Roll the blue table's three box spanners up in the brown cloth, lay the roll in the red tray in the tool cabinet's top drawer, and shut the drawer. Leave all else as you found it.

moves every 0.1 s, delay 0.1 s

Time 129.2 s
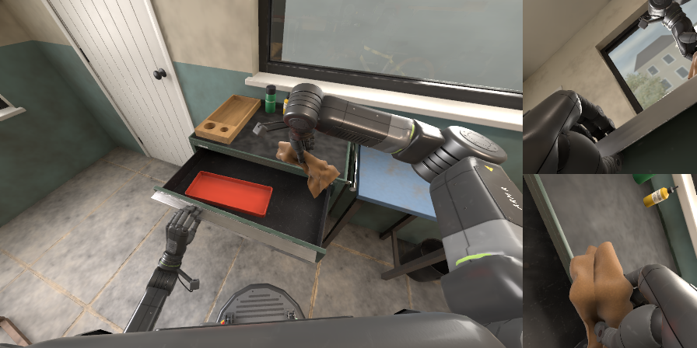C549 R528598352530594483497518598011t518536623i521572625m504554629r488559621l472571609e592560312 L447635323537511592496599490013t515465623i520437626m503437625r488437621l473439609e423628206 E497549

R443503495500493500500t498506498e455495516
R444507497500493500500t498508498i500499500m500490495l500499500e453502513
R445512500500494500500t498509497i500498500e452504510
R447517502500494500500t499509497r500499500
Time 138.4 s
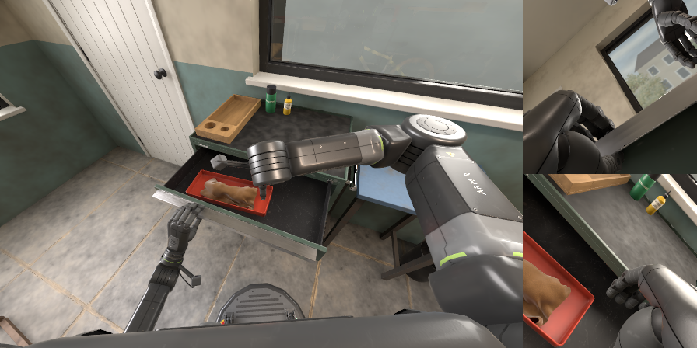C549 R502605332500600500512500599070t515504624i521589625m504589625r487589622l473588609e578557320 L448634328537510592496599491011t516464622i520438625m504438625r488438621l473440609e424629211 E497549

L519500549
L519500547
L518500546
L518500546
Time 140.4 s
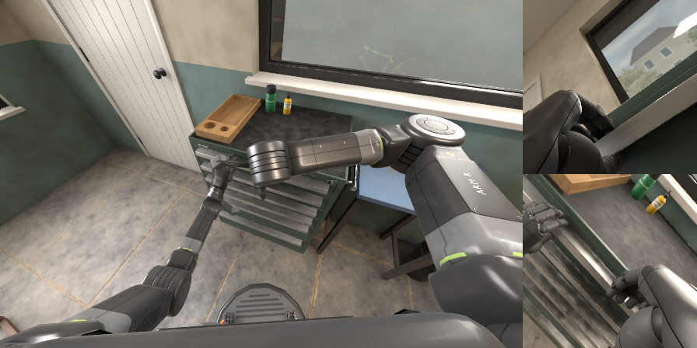C549 R502605332500600500512500599070t515504624i521589625m504589625r487589622l473588609e577557318 L471634385537510592496599491011t516464623i521439625m504438625r488438621l473440609e441628268 E497549

Lt500488496i500508498m500503499r500503499
Lt500498500i500501500m500501500r500501500l501500500
L500500500t500501500i500499500m500499500r500499500l500499500
L500500499i500498500m500498500r500498500l500498500
Lt500501500i500498500m500498500r500498500l500498500
L499500499t500501500i500498500m500498500r500498500l500497500
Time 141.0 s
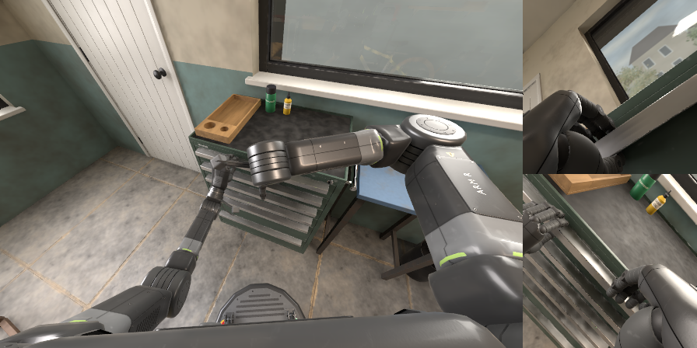C549 R502605332500600500512500599070t515504624i521589625m504589625r487589622l473588609e577557318 L471634384537511592496599489016t516467623i521436625m504436625r488436622l473438609e441628267 E497549

L498499495t500509500i500492500m500493500r500492500l500490500
L495499487t500516501i500485500m500488500r500489500l500487501
L492499477t499518501i500484500m500485500r500488500l500484500
L488500469i500490500m500490500r500489500l499488500e492508468
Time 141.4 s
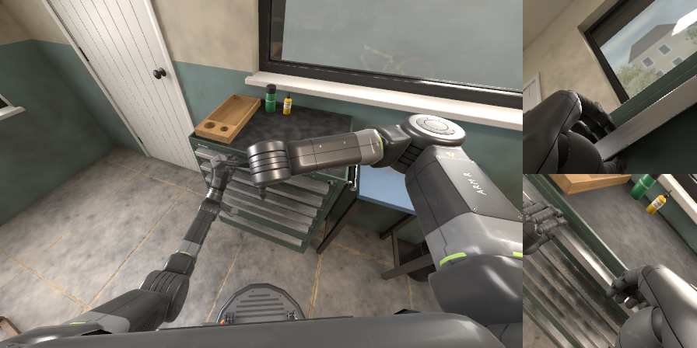C549 R502605332500600500512500599070t515504624i521589625m504589625r487589622l473588609e577557318 L470635382537512592495599489033t516475624i521427625m504428625r488428622l473428609e440629264 E497549

L486501464i500497500
L486501462
L486501465t500501500l500499500
L489500473
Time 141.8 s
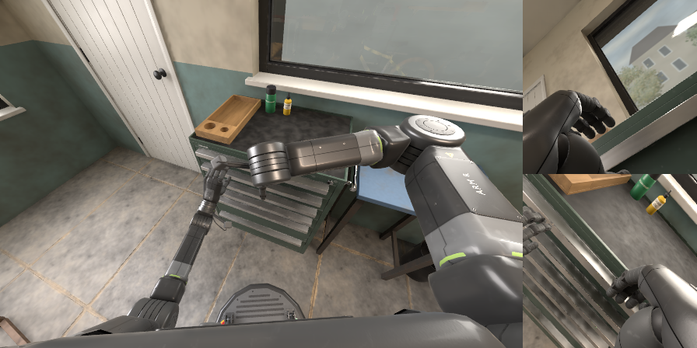C549 R502606332500600500512500599070t515504624i521589625m504589625r487589622l473588609e577557318 L464636366537513592495599488054t515487624i521418625m504418625r488418622l473416609e434634246 E497549

L493500482
L497499491
hold
hold
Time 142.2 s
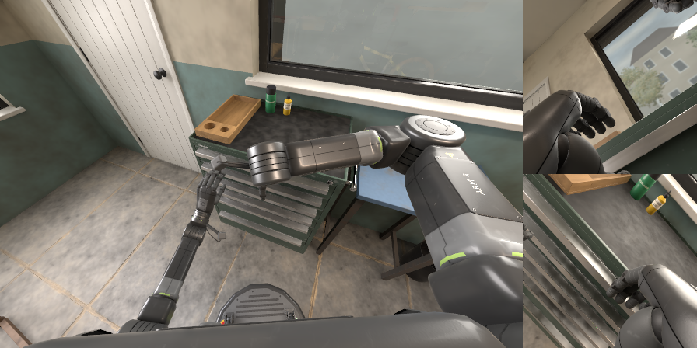C549 R502606332500600500512500599070t515504624i521589625m504589625r487589622l473588609e577557318 L461636360537512592496599489055t515488624i521418625m504418625r488417622l473416609e433634241 E497549

L501500500
hold
hold
hold
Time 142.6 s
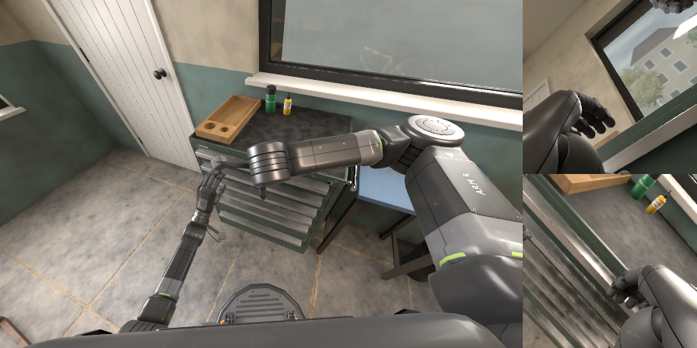C549 R502606332500600500512500599070t515504624i521589625m504589625r487589622l473588609e577557318 L461636360537512592496599489055t515488624i521418625m504418625r488417622l473416609e433634241 E497549

hold
hold
hold
hold
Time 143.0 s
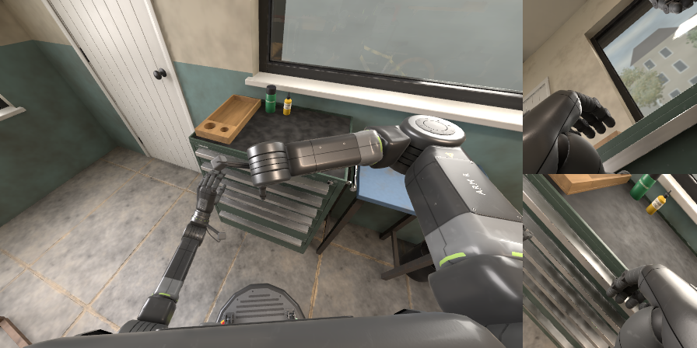C549 R502606332500600500512500599070t515504624i521589625m504589625r487589622l473588609e577557318 L461636360537512592496599489055t515488624i521418625m504418625r488417622l473416609e433634241 E497549

hold
hold
hold
hold
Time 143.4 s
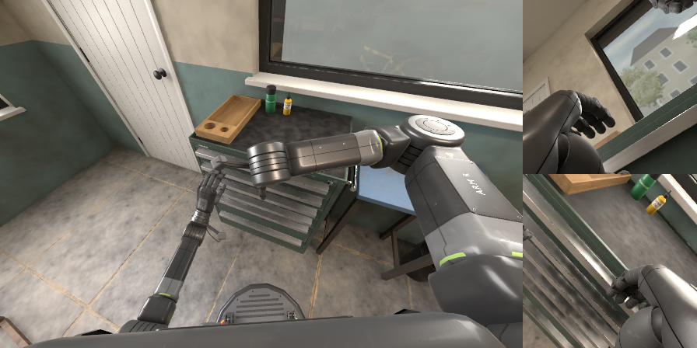C549 R502606332500600500512500599070t515504624i521589625m504589625r487589622l473588609e577557318 L461636360537512592496599489055t515488624i521418625m504418625r488417622l473416609e433634241 E497549

done
